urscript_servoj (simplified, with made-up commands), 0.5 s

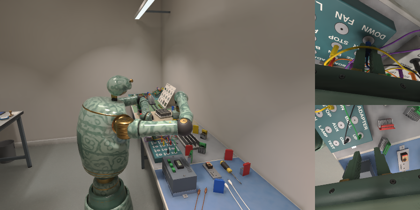R joints 104 39 -73 103 148 -138 -134, 493 -184 224, -1 -1 -100, 94 -33 -1, 27. L joints 103 14 -103 124 100 -104 145, 397 15 72, 32 1 -95, 0 100 1, 10. Torso joints 251. Base. Camera -186 -1147 730, 45 85 -28, 88 -47 -1
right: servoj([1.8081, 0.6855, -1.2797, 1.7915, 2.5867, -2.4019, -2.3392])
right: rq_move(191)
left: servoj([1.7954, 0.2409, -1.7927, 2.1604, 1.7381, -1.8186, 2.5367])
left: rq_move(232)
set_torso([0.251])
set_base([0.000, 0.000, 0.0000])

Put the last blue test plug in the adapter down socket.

right: servoj([1.8082, 0.6842, -1.2793, 1.7855, 2.5875, -2.4037, -2.3425])
left: servoj([1.7477, 0.2417, -1.8138, 2.1326, 1.6861, -1.7974, 2.5110])
left: rq_move(255)
set_base([0.000, 0.000, 0.0002])
